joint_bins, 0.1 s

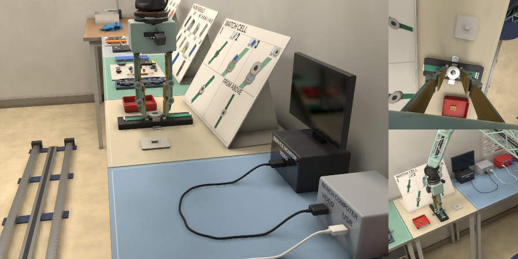R joints -47 48 108 0 25 -45, 540 547 48, 0 0 -100, -100 -2 0, 51. Torso joints 162. Base. Camera 419 -565 414, 19 91 -36, 98 -21 0

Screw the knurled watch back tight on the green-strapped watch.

128 128 128 128 128 129 55 128 128 128 128
